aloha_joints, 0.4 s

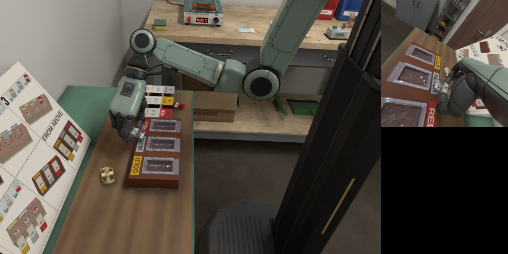R joints 8 7 99 37 -97 -74, 523 61 69, 1 0 -100, 29 96 0, 15, tips 22 32 128, 23 79 131, 8 53 82, -13 50 73. Torso joints 743. Base. Camera 357 719 613, 0 -80 -61, -100 -4 5
[0.147, 0.130, 1.723, 0.646, -1.701, -1.289, 0.13, 0.022, 0.032, 0.128, 0.023, 0.079, 0.131, 0.008, 0.053, 0.082, -0.013, 0.050, 0.073, 0.743, 0.000, 0.000, 0.000]

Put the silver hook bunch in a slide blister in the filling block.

[0.115, 0.040, 1.851, 0.687, -1.895, -1.459, 0.11, 0.022, 0.032, 0.128, 0.024, 0.075, 0.129, 0.008, 0.053, 0.082, -0.013, 0.050, 0.073, 0.743, 0.000, 0.000, 0.000]
